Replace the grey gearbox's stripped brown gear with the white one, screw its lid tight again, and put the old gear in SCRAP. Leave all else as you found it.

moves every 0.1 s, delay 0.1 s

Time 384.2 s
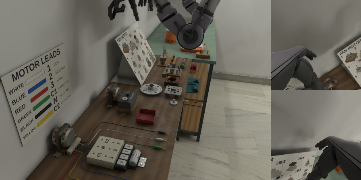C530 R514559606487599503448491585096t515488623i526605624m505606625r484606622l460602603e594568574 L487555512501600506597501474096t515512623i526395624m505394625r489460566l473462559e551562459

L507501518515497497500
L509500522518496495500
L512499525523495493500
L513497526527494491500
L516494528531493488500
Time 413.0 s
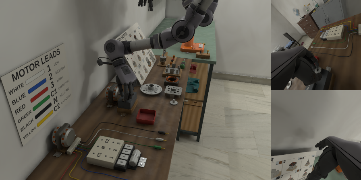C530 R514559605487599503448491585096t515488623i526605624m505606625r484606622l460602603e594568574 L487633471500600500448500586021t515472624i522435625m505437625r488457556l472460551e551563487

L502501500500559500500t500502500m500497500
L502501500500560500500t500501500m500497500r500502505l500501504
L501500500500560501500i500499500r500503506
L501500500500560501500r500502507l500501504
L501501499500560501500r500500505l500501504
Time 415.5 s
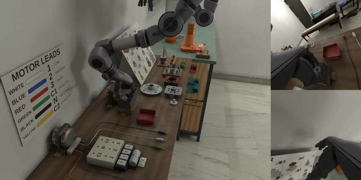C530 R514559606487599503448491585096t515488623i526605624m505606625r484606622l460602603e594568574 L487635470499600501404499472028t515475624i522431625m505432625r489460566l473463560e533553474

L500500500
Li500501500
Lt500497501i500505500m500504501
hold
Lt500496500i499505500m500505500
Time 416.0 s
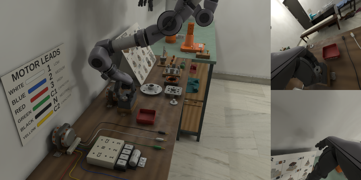C530 R514559606487599503448491585096t515488623i526605624m505606625r484606622l460602603e594568574 L488636470500600500404500473025t515474624i522434625m505433626r489460566l473463560e533552474

Lt500495500i499506500m500506500
Lt500495500i500501500m500506500
Lt500500499m500506500
Lt501493498i500506498m500503498
Lt501486495i499510497m500506496r500500497l500500498
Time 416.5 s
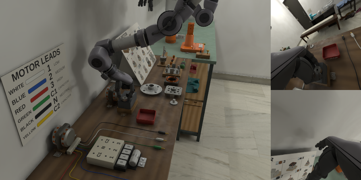C530 R514559606487599503448491585096t515488623i526605624m505606625r484606622l460602603e594568574 L488636470500600500404500473018t515472624i522437626m505439626r489460566l473463560e533552474

Lt501482495i499511497m500507496
L499499500500499500500r500500497l500500497
L500499500500493500500r500500497
L500500500500485500500t502484495l500500498
L500500500500470501500r500500497l500500498
L500500500500455501500
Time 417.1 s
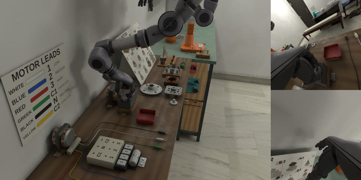C530 R514559605487599503448491585096t515488623i526605624m505606625r484606622l460602603e594568574 L488636470500600500407500463017t514470624i522438626m505439625r489460561l473463556e534553472

L500500500500447500500t503483495i499510497r500499497l500500498
L500500500501444500500t503481494i499511496m500509496l500499498
L500500500501445501500t503478493i499513496r500499498l500499498
L500500500501444501500t503477492m500510495r500499498l500499498
L500500500501444501500
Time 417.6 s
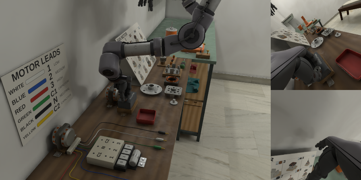C530 R514559605487599503448491585096t515488623i526605624m505606625r484606622l460602603e594568574 L488636470500600499472499404016t515470624i522438626m505440625r488459558l473462553e553561452

L500500500501443501500r500499499l500499499
L500500501500443501500
L500500501500444501500
L500500501500443501500r500499500l500499499
L500500500500443501500
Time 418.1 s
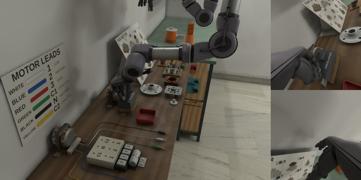C530 R514559605487599503448491585096t515488623i526605624m505606625r484606622l460602603e594568574 L488636471501600499566499425016t515470624i522438626m505440625r488458556l472461552e579565445

L500500501499444501500
L500500501499444501500
L500500501498443501500
L500500501498442500500
L499500501499444500500
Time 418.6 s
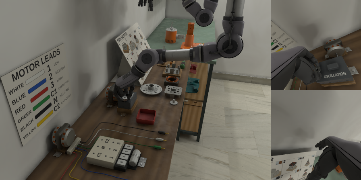C530 R514559606487599503448491585096t515488623i526605624m505606625r484606622l460602603e594568574 L487635470501600501597499526016t514470624i522438626m505440625r488457556l472460551e589571469

L499500501499443500500
L500500501498444500500
L499500501498444500500
L499499501499443499500
L500499501500444499500
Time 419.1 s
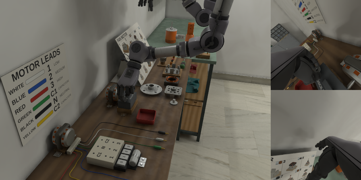C530 R514559606487599503448491585096t515488623i526605624m505606625r484606622l460602603e594568574 L487636470500600501538499593016t514470624i522438626m505440625r488457556l472460551e576570482

L499499500499444499500
L500499500499444499500
L500499500500452499500
L500499500500461499500
L500499500500477499500
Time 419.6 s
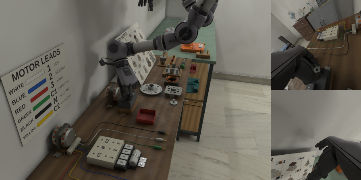C530 R514559606487599503448491585096t515488623i526605624m505606625r484606622l460602603e594568574 L487635470499600501440499580016t514470624i522438626m505439625r488457556l472460551e548561486

L499499500500491499500
hold
Lt504483495i499511496m500507497
Lt504487496i499509497m500506498
Lt501494499i500504499m500502499
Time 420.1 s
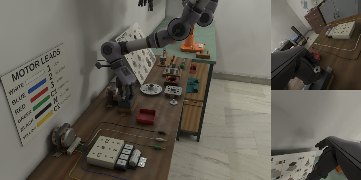C530 R514559606487599503448491585096t515488623i526605624m505606625r484606622l460602603e594568574 L488635470500600500429500571016t515470624i522438626m505439625r488457556l472460551e545560486

Lt499500500i500500501m500500499
L499498500500502500500t499500500i500499500m500499500
L499497501500506500500t500500499
L499496501500515500500t500501500i500499499m500499500
L500495501500527500500t500502499i500498499m500499499
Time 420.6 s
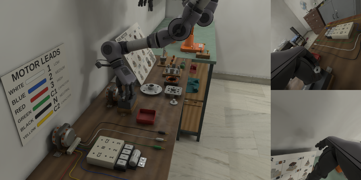C530 R514559606487599503448491585096t515488623i526605624m505606625r484606622l460602603e594568574 L487635470500600500432500573020t514471624i522436626m505437626r488457556l472460551e546560486

L500496501500541500500t500505500i501494499m500495499r500501502l500501502
L500499501500552500500t500503500m500494499r500501505l500501504
L502500500500557500500i500497500m500496500r500501505l501502505
L502500499500561500500t501500500r500501505l500502505
L501501500500560501500i500501500r500501505l500501504
